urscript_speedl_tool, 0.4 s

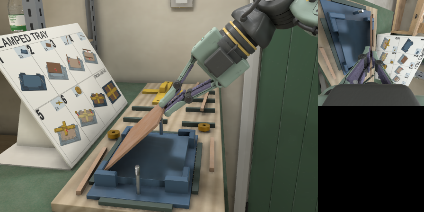R 17 176 516, -70 71 13, -70 -71 12, 3. Base. Camera 326, -1 33 94, 100 2 0

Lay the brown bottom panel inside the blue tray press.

speedl(in_tool([0.001, -0.010, 0.010, 0.00, 0.00, 0.00]), a=5)
rq_move(255)
set_base([0.000, 0.000, 0.000])
